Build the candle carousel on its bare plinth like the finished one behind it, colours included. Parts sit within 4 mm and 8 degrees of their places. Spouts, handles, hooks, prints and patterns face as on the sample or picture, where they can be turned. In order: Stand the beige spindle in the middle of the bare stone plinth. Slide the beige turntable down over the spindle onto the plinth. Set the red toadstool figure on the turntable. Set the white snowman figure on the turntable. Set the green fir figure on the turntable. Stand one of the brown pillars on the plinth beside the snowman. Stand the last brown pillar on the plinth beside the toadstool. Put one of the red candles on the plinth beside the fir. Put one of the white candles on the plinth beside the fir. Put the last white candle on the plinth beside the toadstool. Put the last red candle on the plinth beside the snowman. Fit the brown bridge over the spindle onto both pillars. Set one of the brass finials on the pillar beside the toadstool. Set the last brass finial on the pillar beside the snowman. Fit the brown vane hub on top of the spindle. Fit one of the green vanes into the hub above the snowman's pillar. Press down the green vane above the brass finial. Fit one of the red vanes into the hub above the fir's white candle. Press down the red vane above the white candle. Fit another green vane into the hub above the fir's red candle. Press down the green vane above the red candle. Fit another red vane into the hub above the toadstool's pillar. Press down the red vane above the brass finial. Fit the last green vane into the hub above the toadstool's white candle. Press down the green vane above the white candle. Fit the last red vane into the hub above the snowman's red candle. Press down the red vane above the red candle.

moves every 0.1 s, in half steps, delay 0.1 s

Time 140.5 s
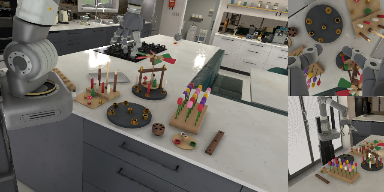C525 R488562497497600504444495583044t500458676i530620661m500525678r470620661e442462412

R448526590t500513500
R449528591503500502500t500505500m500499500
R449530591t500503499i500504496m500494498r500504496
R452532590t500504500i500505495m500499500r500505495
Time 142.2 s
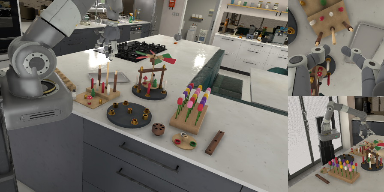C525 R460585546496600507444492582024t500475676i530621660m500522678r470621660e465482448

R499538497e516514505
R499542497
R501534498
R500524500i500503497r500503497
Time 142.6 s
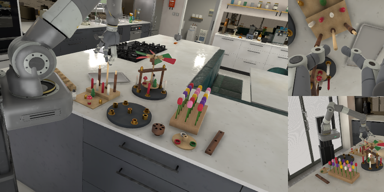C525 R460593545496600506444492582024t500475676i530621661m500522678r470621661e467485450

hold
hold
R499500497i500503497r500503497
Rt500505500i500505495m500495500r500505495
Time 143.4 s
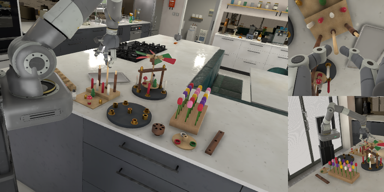C525 R460596545496600507444492582016t500479676i530619662m500518678r470619662e468486451

Rt500505500m500494500
Rt500505500m500494500
Rt500502499m500495498
Rt500506497i500503498m500489494r500503498
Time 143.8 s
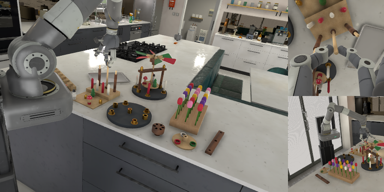C525 R460596545496600507444492582007t500483676i530619662m500513679r470619662e468486451

Rt500510495i500498501m500483491r500498501
Rt500511495i500494504m500483492r500494504
Ri500492506r500492506
Ri500492505r500492505
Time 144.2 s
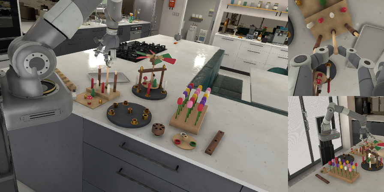C525 R460596545496600507444492582005t500484675i530615664m500512678r470615664e468486451

Ri500492505m500483492r500492505
Ri500492505r500492505
R500492500i500492505r500492505
R500478500i500492505r500492505
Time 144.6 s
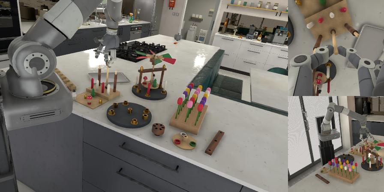C525 R460596545496600507444492582004t500484675i530607670m500512678r470607670e468486451

R501462498i500493504r500493504
R501448498
R502430497
R503412495
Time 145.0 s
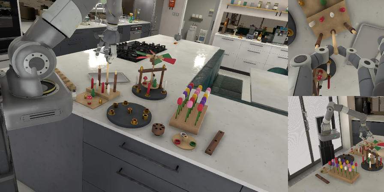C525 R460588545496600507444492582004t500484675i530599675m500512678r470599675e466483448

R508404484
R519404470500502500500
R530414453
R540428438
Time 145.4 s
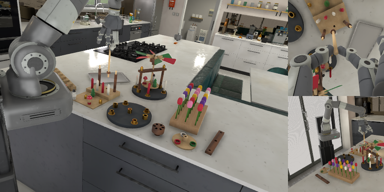C525 R462568541496600507444492583004t500484675i530598675m500512678r470598675e460476440

R549450427e481470436
R554470418497502501500
R557490413
R556504412499502502500
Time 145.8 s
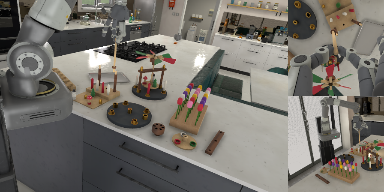C525 R472556526496600508445491583004t500484675i530598675m500512678r470598675e454468426

R556516412
R556526412
R555536417498502499500
R553542420
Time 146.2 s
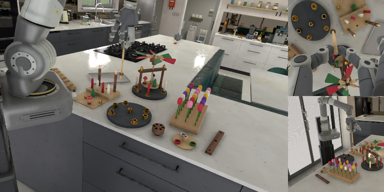C525 R486560504495600508446491584004t500484675i530598675m500512678r470598675e445463414

R549550422
R546558427
R540566438498502499500e525506483
R530572453
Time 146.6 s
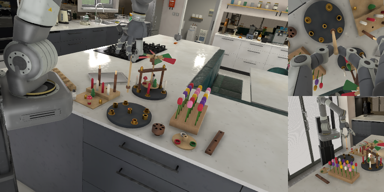C525 R497572488496600507446491584004t500484675i530598675m500512678r470598675e447464409

R518566471
R506548490
R500526500
R499510502
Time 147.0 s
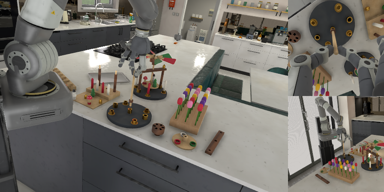C525 R500584482496600507447492584004t500484675i530598675m500512678r470598675e453465408

R500502500500500500500
hold
hold
R500504500
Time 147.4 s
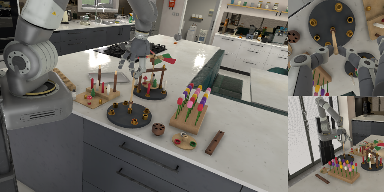C525 R500586482496600507447492584004t500484675i530598675m500512678r470598675e454466409

R499510502
R499512502
R502512501
R500512500
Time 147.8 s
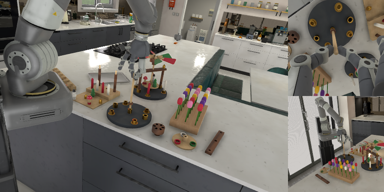C525 R500587483496600507447492584004t500484675i530598675m500512678r470598675e455466409

R500512500
R500518500
R500524500
R500520500
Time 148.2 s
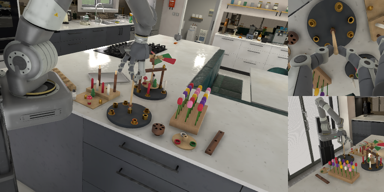C525 R500591483496600507447492584004t500484675i530598675m500512678r470598675e457467409

R500514500
hold
hold
hold
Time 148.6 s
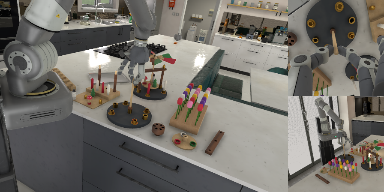C525 R500594483496600507447492584004t500484675i530598675m500512678r470598675e460468410

R501500498t500508497i500499500m500487495r500499500
Rt500503499m500496498
R498500499t500499500i500501500m500501500r500501500
Rt500498500i500501500m500502500r500501500
R500500500t500496500m500502500
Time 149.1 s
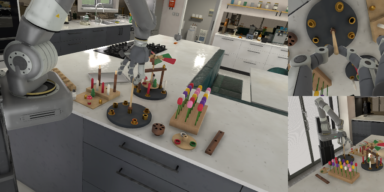C525 R500594483496600507447492584007t500483675i530598675m500514678r470598675e459468410

Rt500495500m500503500
Rt500492500i500513492m500508500r500513492
Rt500495500i500519488r500519488
Ri500520487r500520487
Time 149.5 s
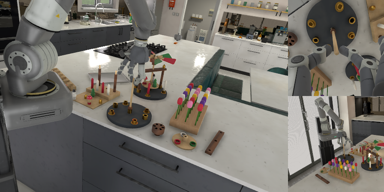C525 R500594483496600507447492584021t500476675i530608669m500520678r470608669e459468410

Ri500514490r500514490
Ri500509493r500509493
hold
Ri500503497r500503497
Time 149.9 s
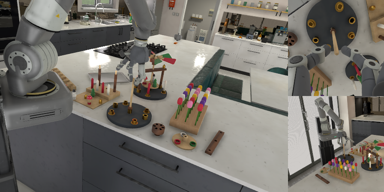C525 R500594483496600507447492584023t500476675i530622659m500522678r470622659e459468410

hold
hold
hold
R500486500
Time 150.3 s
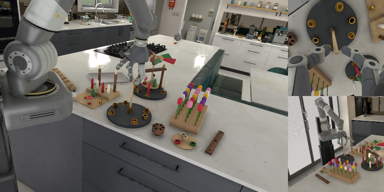C525 R500594483496600507447492584023t500476675i530624657m500522678r470624657e459468410

R500470500
R501462498500504500500
R504462498500508500500t500496501m500504500
R511472493499524497500
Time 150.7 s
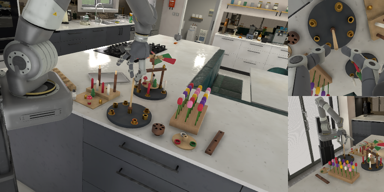C525 R500587482496600507449492585024t500476675i530624657m500523678r470624657e455466409

R517484487500540496500m500503500
R521494482502550494500t500498500
R525496480503558492500
R528498482501560491500
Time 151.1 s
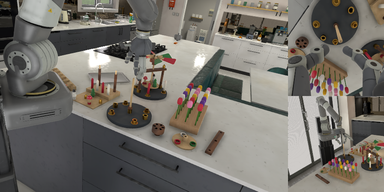C525 R505584479502600508478493597031t500472676i530624657m500526678r470624657e449464409

R526500481498560492500
R526502481498560492500
R528502482498562492500
R528504482496562491500
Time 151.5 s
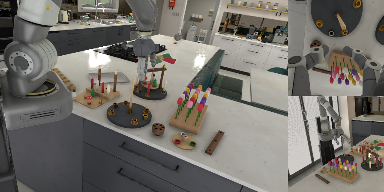C525 R511584475512599504525493597031t500472676i530624657m500526678r470624657e445463411

R528506482495560492500
R528506482495560492500
R528506482493560493500
R528506482492560495500
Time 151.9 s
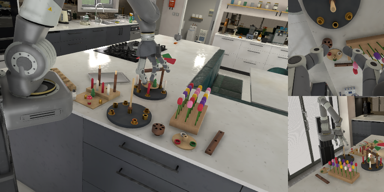C525 R517585471517598494566493575031t500472676i530624657m500526678r470624657e448464414

R530508483492562495500e538516515
R530508483492562495500
R531508482492560497500
R530508483492560497500
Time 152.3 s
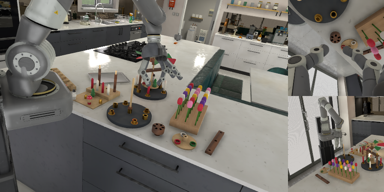C525 R524587467514597480593494537031t500472676i530624657m500526678r470624657e456468418

R531510482491560499500
R532512483491560499500
R532512483490560501500
R532512480492560502500
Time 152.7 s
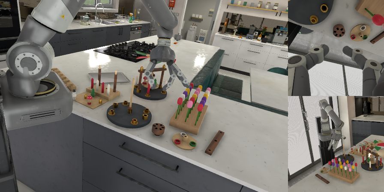C525 R531589462502595470599495490031t500472676i530624657m500526678r470624657e466473423

R533512481492560502500
R533512478491560504500e553540510
R533514478492560505500
R536516478494560506500
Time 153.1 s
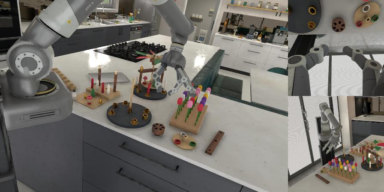C525 R537592458484593467584495446031t500472676i530624657m500526678r470624657e477482427

R534516477496560507500
R534516477496560507500
R534516477496560507500
R534518477497560508500
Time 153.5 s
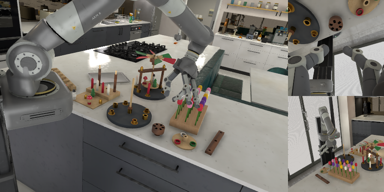C525 R545595453466591475550496414031t500472676i530624657m500526678r470624657e488492428

R535520475497560508500
R534522472500560507500
R534524472500560507500e536542461
R534524472502560508500
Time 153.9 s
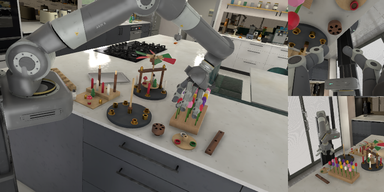C525 R552600448452588494506496400031t500472676i530624657m500526678r470624657e497502424

R534526472502560508500
R536532473503560507500
R535538470504560505500
R536546469504554505500
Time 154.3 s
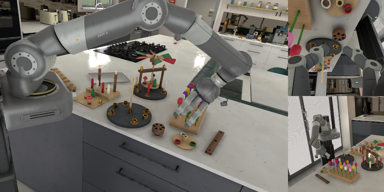C525 R560606443450584518460496408031t500472676i530624657m500526678r470624657e504511415

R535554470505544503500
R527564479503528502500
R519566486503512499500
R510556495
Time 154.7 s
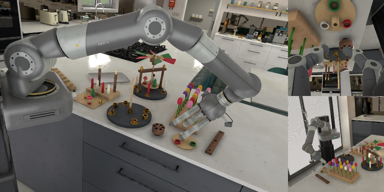C525 R567621437454582534436496423031t500472676i530624657m500526678r470624657e510522407

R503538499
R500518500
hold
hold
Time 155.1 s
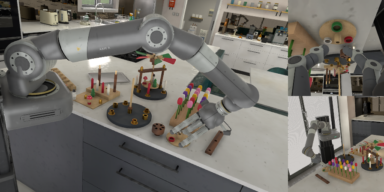C525 R568626437455582534436497423031t500472676i530624657m500526678r470624657e511525407

hold
R493488503
R483480508
R461484520e480452502
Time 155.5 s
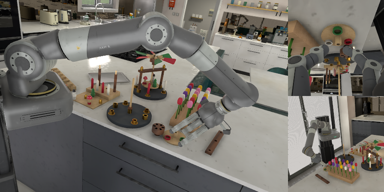C525 R567624437455582534436497423031t500472676i530624657m500526678r470624657e510524407

R445494531499502502500e476446504
R456508524
R475518513
R491514504
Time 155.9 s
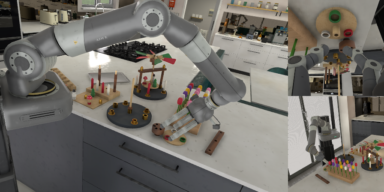C525 R557625442455582534435496424031t500472676i530624657m500526678r470624657e506514408

hold
hold
R500500500
R500504500
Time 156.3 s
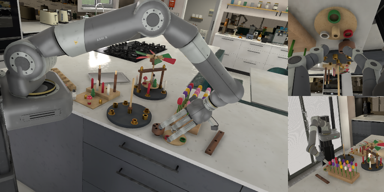C525 R557625443455582534435496424031t500472676i530624657m500526678r470624657e506514408

R500516500
R500528500499498497500
R500538500
R500542500
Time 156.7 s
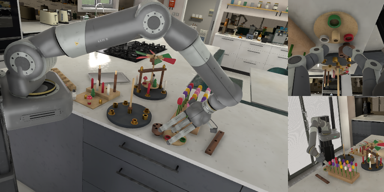C525 R557630443455583534436497423031t500472676i530624657m500526678r470624657e507516409

R500536500
R500524500
R500512500
hold
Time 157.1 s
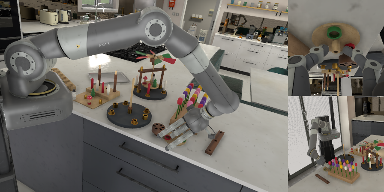C525 R557637443455583534436497423031t500472676i530624657m500526678r470624657e509521409

hold
Rt500504500m500496500
Rt500505500m500495500
Rt500505500m500495500
Rt500505500m500495500
Rt500505500m500495500
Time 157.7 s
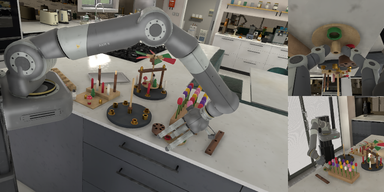C525 R557637443456583534436497423023t500476676i530624657m500522678r470624657e509521409

Rt500505500m500495500
Rt500501500m500498499
Rt500506497i500497503m500489495r500497503
Rt500512495i500493506m500479491r500493506
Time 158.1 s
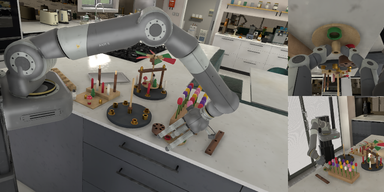C525 R557637443456583534436497423017t500479676i530624657m500519679r470624657e509521409

Rt500517493i500493506m500474488r500493506
Ri500492506m500476489r500492506
Rt500517493i500492506r500492506
Ri500492506r500492506
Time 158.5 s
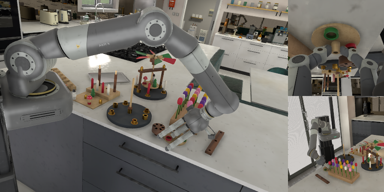C525 R557637443456583534436497423014t500480675i530616664m500517677r470616664e509521409

Ri500492505r500492505
Ri500492505r500492505
R500496500i500492505r500492505
R500484500i500492504r500492505
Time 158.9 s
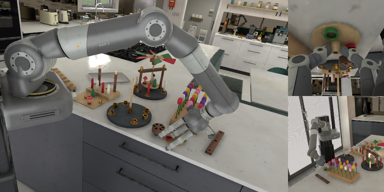C525 R557637443455583534436497423014t500480675i530606671m500517677r470606671e509521409

R500466500
R497440501
R493416503502496501500i500495502m500476490r500499500
R485404512500484500500e473448504
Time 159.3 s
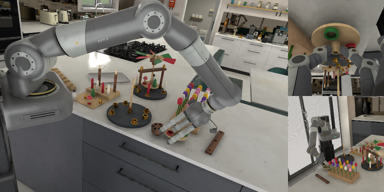C525 R557627443456583534436497423013t500480675i530599674m500517677r470600675e507516409

R473404523499472502500
R459408535499458502500r500498501
R446414544499448502500
R438422549499440502500
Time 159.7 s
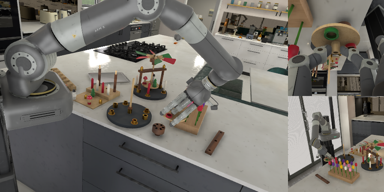C525 R550606448449583522457497410013t500480675i530595676m500517677r470599675e500504413

R435430551499436502500
R432436554498434503500
R430442555498434503500
R429448557499436502500e463470540
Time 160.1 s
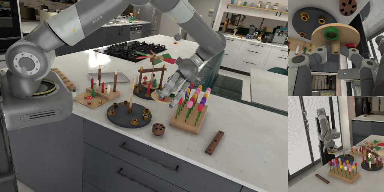C525 R535591459445583495503496400013t500480675i530595676m500517677r470597676e492495423

R427452555499434502500
R424456556499434502500
R422462559499436502500
R420468558499438502500
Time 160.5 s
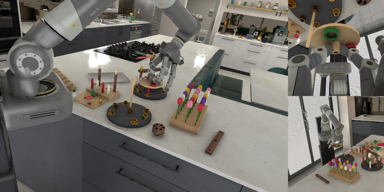C525 R519581470454583469551496414013t500480675i530595676m500517677r470597676e482488432

R423478553499442502500
R435494546499454502500
R448508538499468502500
R466520523499484502500
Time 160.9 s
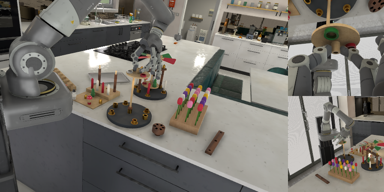C525 R504578481469583453580496440013t500480675i530595676m500517677r470597676e472483440

R485524512
R495516504
hold
hold
